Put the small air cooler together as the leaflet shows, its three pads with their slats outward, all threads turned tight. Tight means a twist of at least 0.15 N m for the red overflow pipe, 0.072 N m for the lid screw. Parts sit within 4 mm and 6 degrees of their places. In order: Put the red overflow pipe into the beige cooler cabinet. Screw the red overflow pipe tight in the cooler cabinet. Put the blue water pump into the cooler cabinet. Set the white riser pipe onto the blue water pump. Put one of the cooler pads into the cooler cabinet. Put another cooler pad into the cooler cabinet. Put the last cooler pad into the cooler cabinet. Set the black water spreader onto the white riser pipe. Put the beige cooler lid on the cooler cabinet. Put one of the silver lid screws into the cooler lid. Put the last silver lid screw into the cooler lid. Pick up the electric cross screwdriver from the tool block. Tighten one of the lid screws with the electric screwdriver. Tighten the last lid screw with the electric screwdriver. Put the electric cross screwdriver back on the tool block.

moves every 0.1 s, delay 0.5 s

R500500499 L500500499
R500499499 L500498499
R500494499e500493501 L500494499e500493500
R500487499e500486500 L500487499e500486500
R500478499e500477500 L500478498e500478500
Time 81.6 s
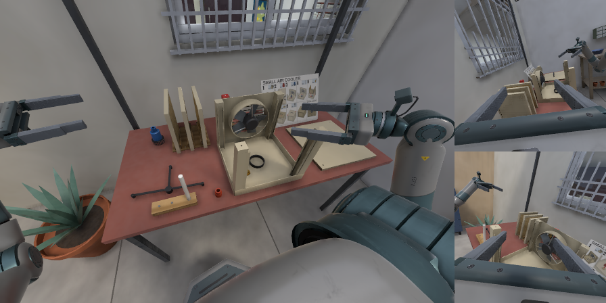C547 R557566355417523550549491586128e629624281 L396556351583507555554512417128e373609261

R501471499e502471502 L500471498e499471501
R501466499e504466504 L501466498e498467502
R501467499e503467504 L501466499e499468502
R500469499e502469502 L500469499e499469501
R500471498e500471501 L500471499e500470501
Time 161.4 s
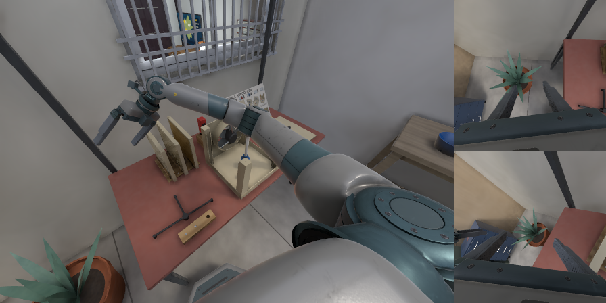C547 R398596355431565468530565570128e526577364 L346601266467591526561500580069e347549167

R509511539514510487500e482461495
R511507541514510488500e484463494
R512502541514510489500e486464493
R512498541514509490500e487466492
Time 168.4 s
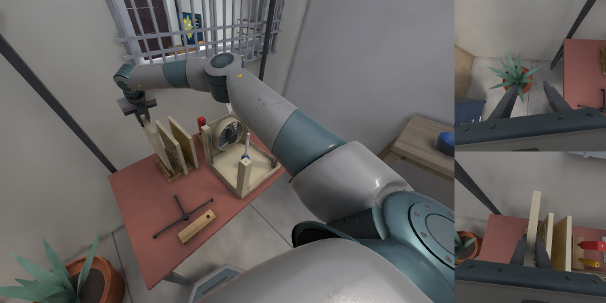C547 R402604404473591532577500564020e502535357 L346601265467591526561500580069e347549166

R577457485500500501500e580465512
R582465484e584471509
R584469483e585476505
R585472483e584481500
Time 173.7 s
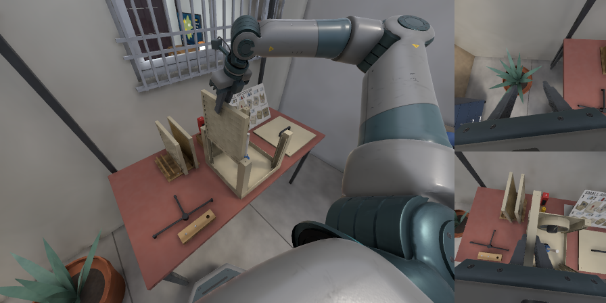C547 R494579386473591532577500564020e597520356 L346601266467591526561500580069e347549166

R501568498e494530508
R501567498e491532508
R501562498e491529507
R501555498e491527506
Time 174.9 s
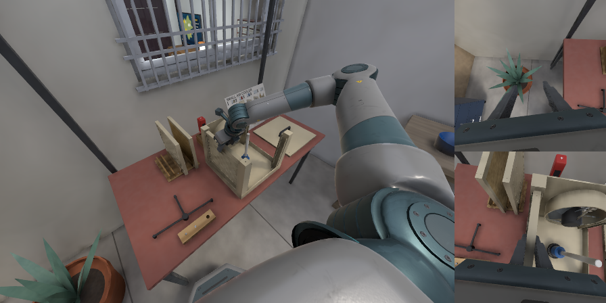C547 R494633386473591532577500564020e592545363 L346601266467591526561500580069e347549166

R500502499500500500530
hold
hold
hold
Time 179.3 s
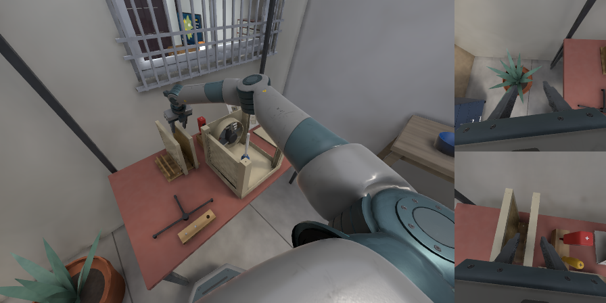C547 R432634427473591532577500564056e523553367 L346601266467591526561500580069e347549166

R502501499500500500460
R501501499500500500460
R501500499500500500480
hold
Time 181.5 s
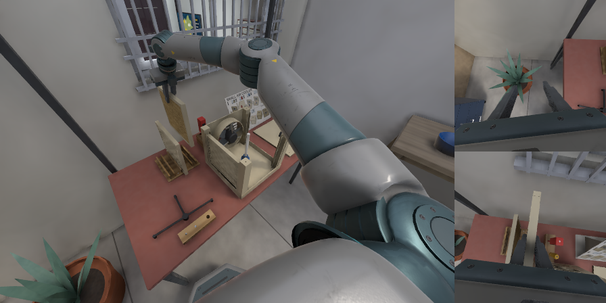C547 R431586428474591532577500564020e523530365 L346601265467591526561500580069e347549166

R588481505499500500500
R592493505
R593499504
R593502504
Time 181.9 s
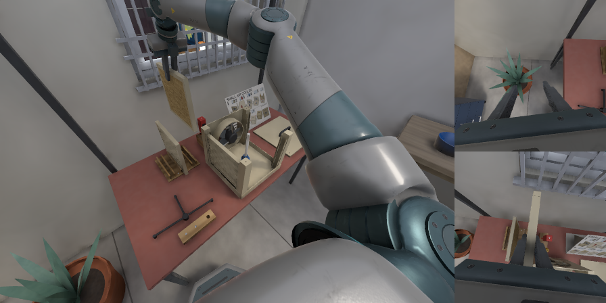C547 R441561429474591532577499564020e527517362 L346601266467591526561500579069e348549166

R593503504e577508492
R593503504
R593504504499501499500
R592506504
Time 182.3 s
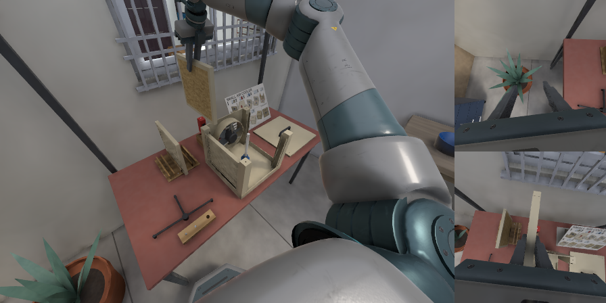C547 R467554430474591532577500564020e551513364 L346601265467591526561500579069e347549166

R592507505
R591510505499500500500
R590513504e555519479
R585516504499500500500e549517478
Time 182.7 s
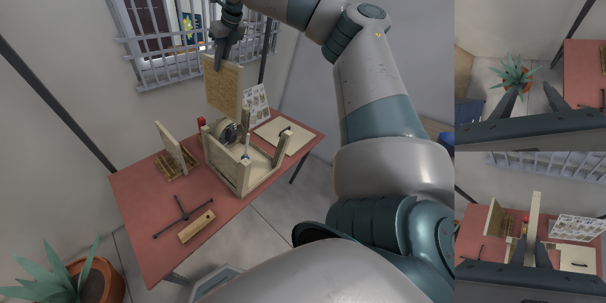C547 R496555432474591532577500564020e576515362 L346601266467591526561500579069e347549166

R578516503
R563514502
R547511501
R528506500
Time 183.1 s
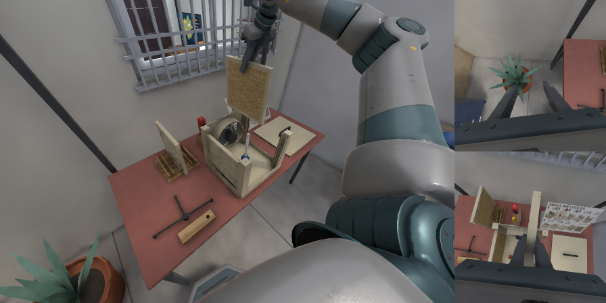C547 R524557434475592531577500563020e596521357 L346601266467591526561500579069e347549166

hold
hold
hold
hold
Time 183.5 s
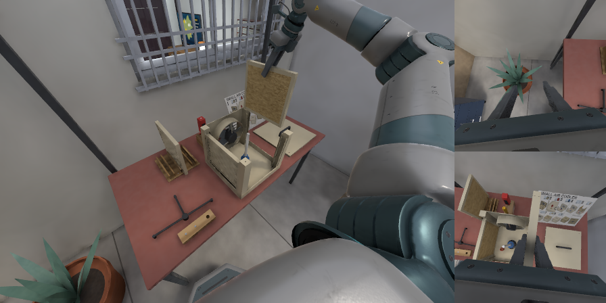C547 R547562436475592530577500563020e610526350 L345601266467591526561500579069e347549166

R500501498
R500503498
R499505498500500499500
R500506498
R499506499
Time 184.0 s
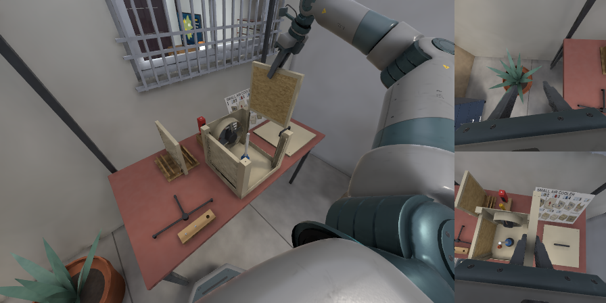C547 R552563436475592530577500563020e614528348 L345601266467591526561500580069e347549166

R499506499
R498506500
R498505501
R498505501
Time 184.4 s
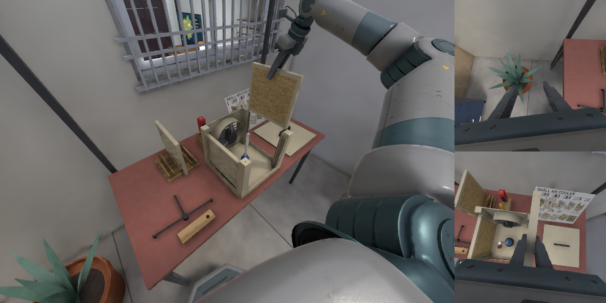C547 R552565436475592530577500563020e614528348 L345601266467591526561500580069e347549166

R499505500
R500505499
hold
hold
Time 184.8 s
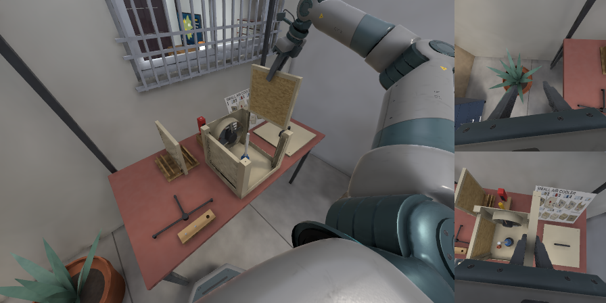C547 R552567436476592530577500563020e614529348 L345601266467591526561500580069e347549166

hold
hold
R502506497500500501500
R503513495501499502500
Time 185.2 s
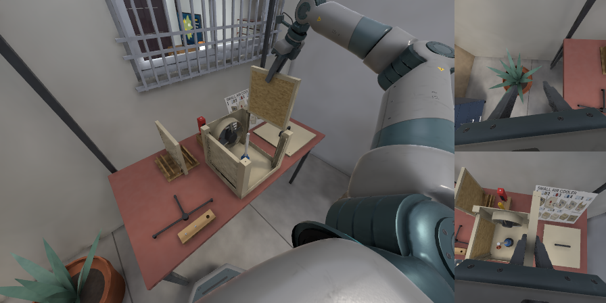C547 R551569437476592530577500563020e614530349 L345601266467591526561500580069e347549166

R504520494
R504523494502499502500
R504526495501500502500
R502531496
R502542497
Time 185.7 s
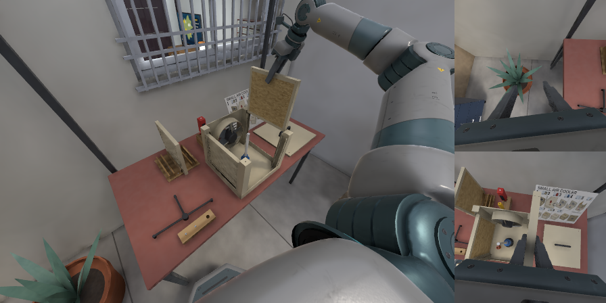C547 R551570436475592530577500563020e614530349 L345601266467591526561500580069e347549166

R501553497e507516497
R501562498e507517496
R501566498e504517499
R501568498e502516500
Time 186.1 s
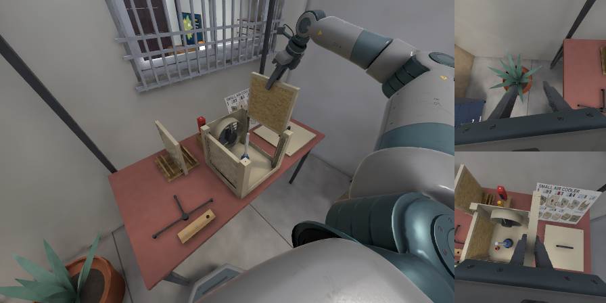C547 R552577435473591532577501564020e618534346 L345601266467591526561500580069e347549166

R500568498
R500568498
R500567497
R500562497
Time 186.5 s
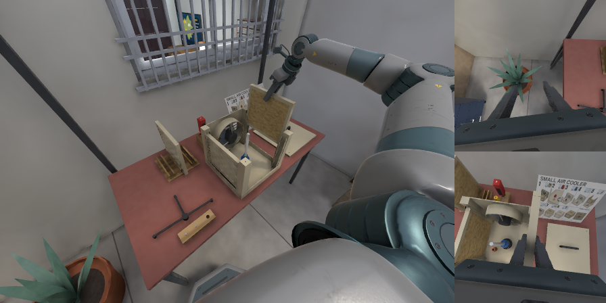C547 R552594435473591532577501564020e621539345 L345601266467591526561500580069e347549166

R501555497
R501542498
R500530498
R500521498
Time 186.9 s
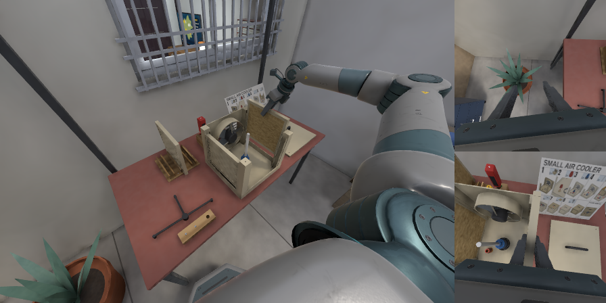C547 R552615435473591532577501564020e621545345 L345601266467591526561500580069e347549166

R500516498
hold
hold
hold
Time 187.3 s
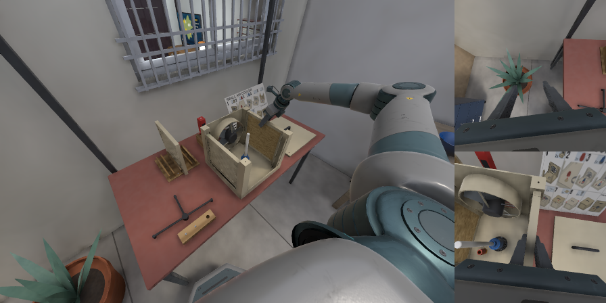C547 R552632435473591532577501564020e620550347 L345601266467591526561500580069e347549166

R500501499
hold
hold
R500499499500500500500
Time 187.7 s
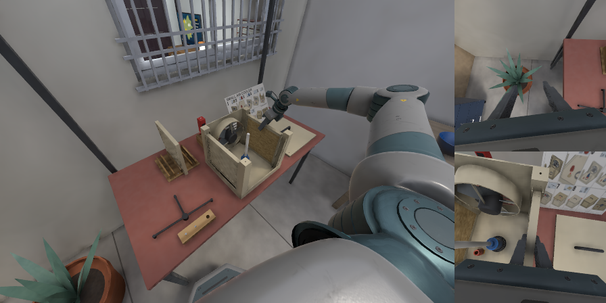C547 R552637435473591532577501564020e619552347 L345601266467591526561500580069e347549166

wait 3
R500500499500500500530
hold
hold
R501501499
hold
hold
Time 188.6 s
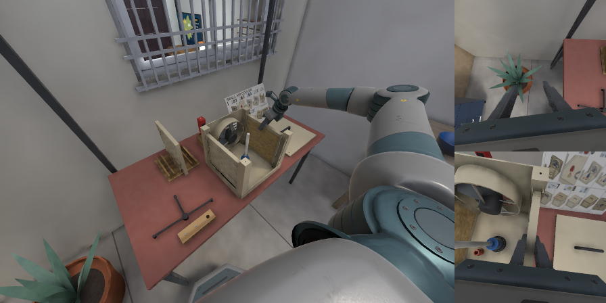C547 R552637435473591532577501564020e619552347 L345601266467591526561500580069e347549167

R501500499
R503493496
R505484493
R504471488
R499461484
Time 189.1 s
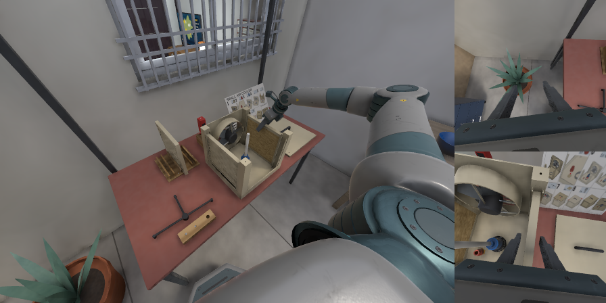C547 R552637435473591532577501564050e619552347 L345601266467591526561500580069e347549167

R477461482
R453468484
R431476486500499500500e472487522
R420481487
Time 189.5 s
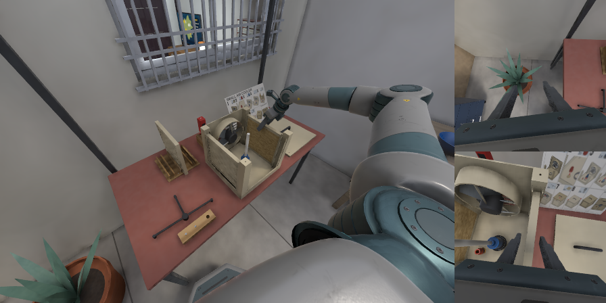C547 R553635434473591532577500564050e620552347 L345601266467591526561500580069e347549166

R417483486
R416483486
R416485485e445486531
R415486486500500500503
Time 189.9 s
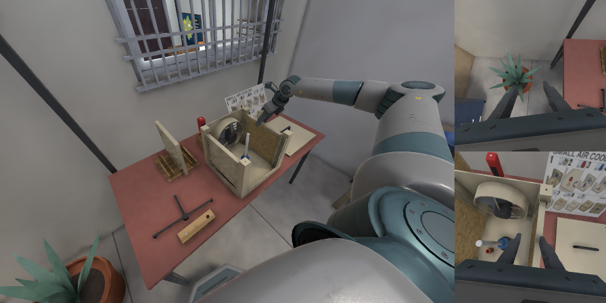C547 R545623429473591532577500564050e622549345 L345601266466591526561500580069e347549167

R415488486
R415487487
R415488486
R415488486e430490519
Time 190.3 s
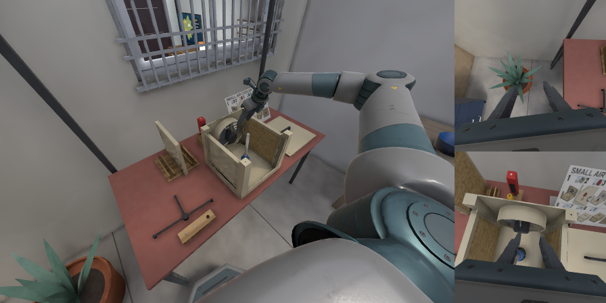C547 R520618425473591532577500564050e609546354 L345601266466591526561500580069e347549167

R415491486e426491516
R414493486e424493512
R415499486e422496508
R415506486501499500503
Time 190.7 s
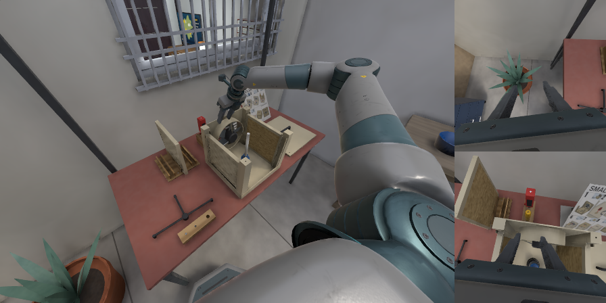C547 R493613422473591532577500564053e590541363 L346600266467591526561500580069e347549167

R417514486
R418522487
R424526488
R431528489
